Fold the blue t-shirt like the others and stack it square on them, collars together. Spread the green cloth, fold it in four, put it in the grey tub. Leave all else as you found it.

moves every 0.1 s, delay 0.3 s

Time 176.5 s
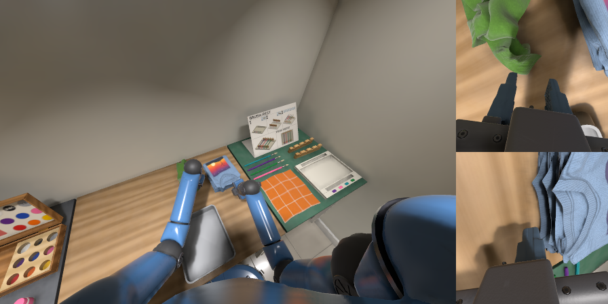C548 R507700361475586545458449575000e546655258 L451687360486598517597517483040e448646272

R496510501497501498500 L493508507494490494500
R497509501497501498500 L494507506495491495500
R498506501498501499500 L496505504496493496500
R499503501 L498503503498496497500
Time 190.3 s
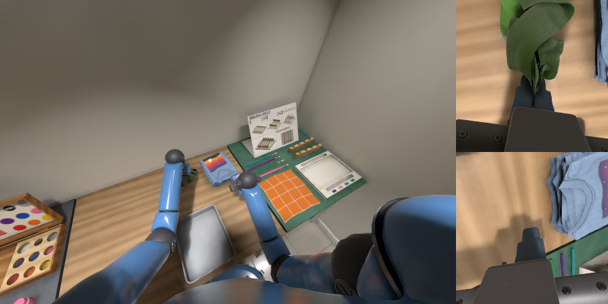C548 R505682355481591538459458581000e544654262 L437679368494598518599505509007e441643280

L491469505507499503500
L490469505507499503500
L490469504508499502500
L491469504508499502500
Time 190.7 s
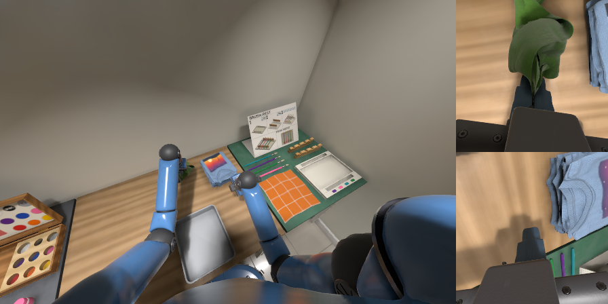C548 R506682355481591538459458581000e544654262 L433666370489595529599508511007e441643280

L491470503507499503500
L490470503507499503500
L491470502507499503500
L492470501507499502500
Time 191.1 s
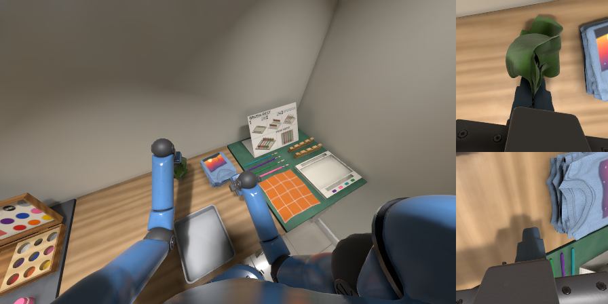C548 R506682355481591538459458581000e544654262 L429652372485591539599510513007e440642281

L492471500507499502500
L492472499507499502500
L492472498507499502500
L493472498506499502500
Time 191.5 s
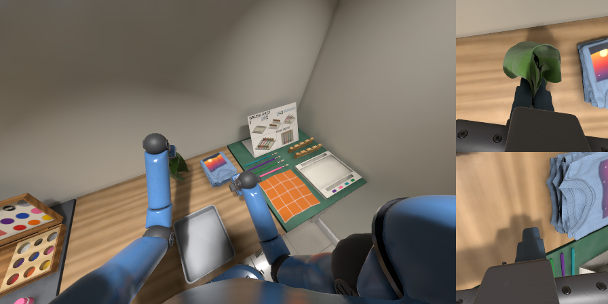C548 R505682355481591538459458581000e544654262 L424639373482585549598512516007e439641283

L493472499506499502500
L493472499506499502500
L492473498506499502500
L492473498507500502500
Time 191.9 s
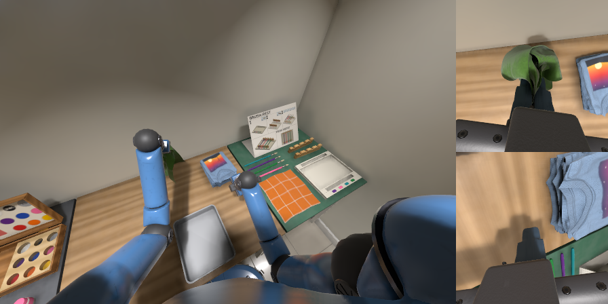C548 R506682355481591538459458581000e544654262 L421626372478580557597513518007e438639285

L493473498507500502500
L493473498506499502500
L492473498506499502500
L492473498506499502500
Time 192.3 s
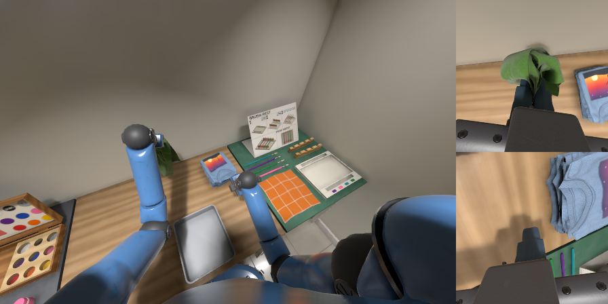C548 R505682355481591538459458581000e544654262 L418614371476573564597514520007e436637288

L492474498506499502500
L492474498507499502500
L493474498507499502500
L493474498506499502500
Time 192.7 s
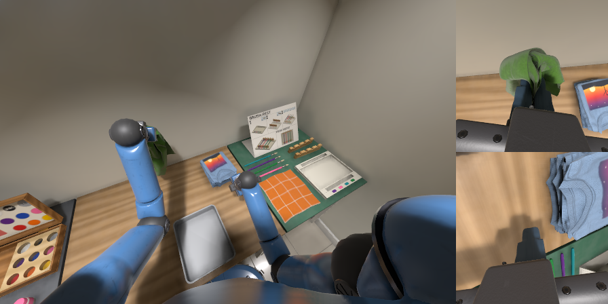C548 R505682355481591538459458581000e544654262 L414602371473566570596515523007e435634291

L492474498506499502500
L492475498506499502500
L492475498507500502500
L493478498506500501500
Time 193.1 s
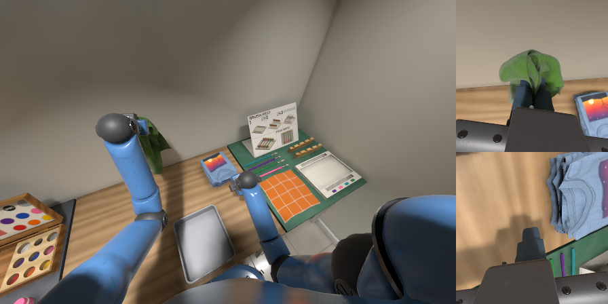C548 R506682355481591538459458581000e544654262 L411591370470558576595515526007e433631295

L494481498505499501500
L496486498504499501500
L498492499
L499496499
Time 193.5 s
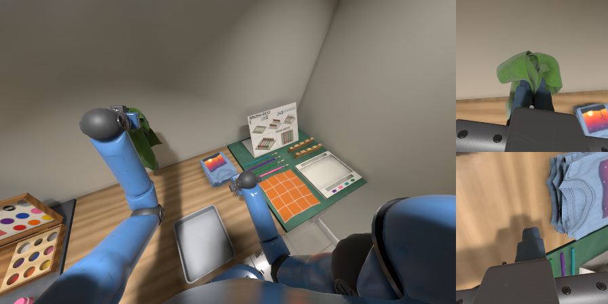C548 R506682355481591538459458581000e544654262 L408581369469550581595515527007e430628298

hold
L500500500
hold
hold
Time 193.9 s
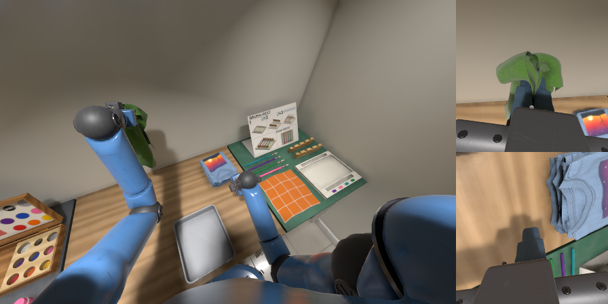C548 R505682355481591538459458581000e544654262 L407578369468548582595515528007e429626299

hold
hold
hold
hold
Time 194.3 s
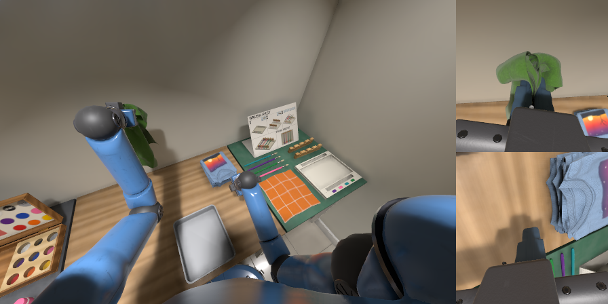C548 R506682355481591538459458581000e544654262 L407578369468548582595515528007e429627299

hold
hold
hold
hold
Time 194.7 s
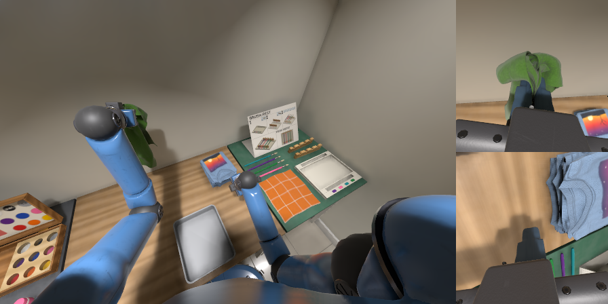C548 R506682355481591538459458581000e544654262 L407578369468548582595515528007e429627299

hold
hold
hold
hold
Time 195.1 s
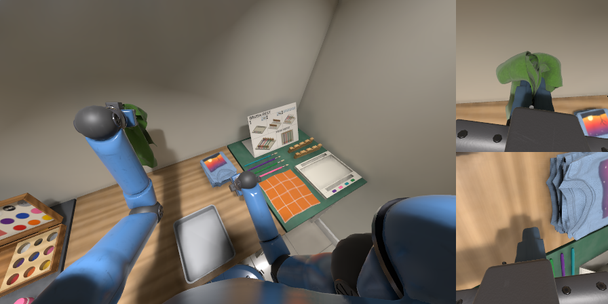C548 R506682355481591538459458581000e544654262 L407578369468548582595515528007e429627299

hold
hold
hold
hold
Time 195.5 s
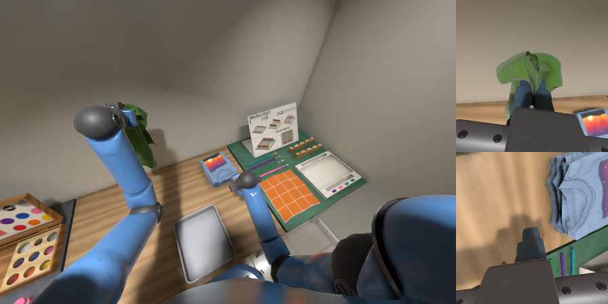C548 R506682355481591538459458581000e544654262 L407578369468548582595515528007e429627299

hold
hold
hold
hold
hold
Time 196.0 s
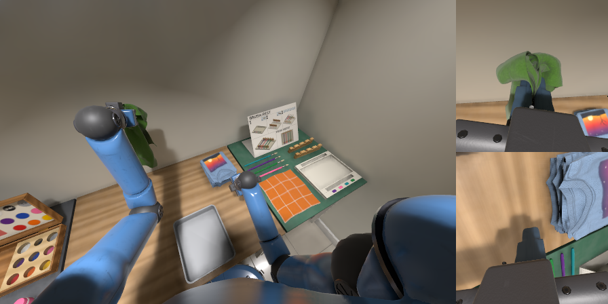C548 R506682355481591538459458581000e544654262 L407578369468548582595515528007e429627299

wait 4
B499501501
B497504502
B494510504
B491516507
B487521510
B484526513
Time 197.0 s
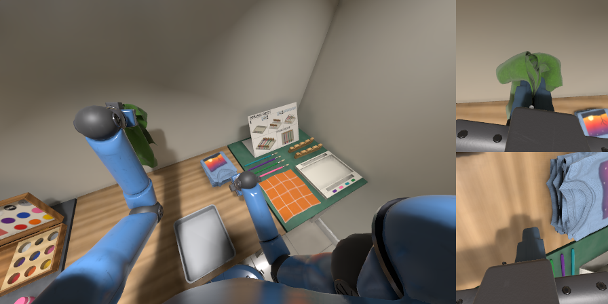C548 R505682354481591538459458581000e544654261 L407578369468548582595515528007e429627299

B482530515
B479533517
B477536518
B475539519
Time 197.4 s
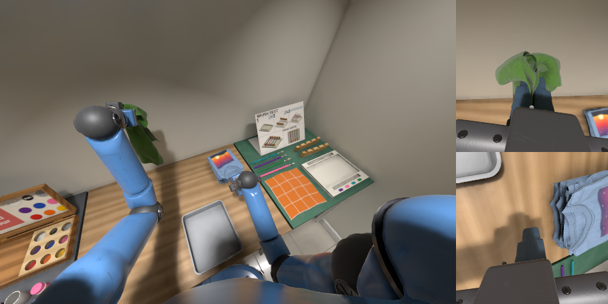C548 R505682354481591538459458581000e544654261 L407578369468548582595515528007e429627299

B474542520
B473543522
B473544522
B472544522
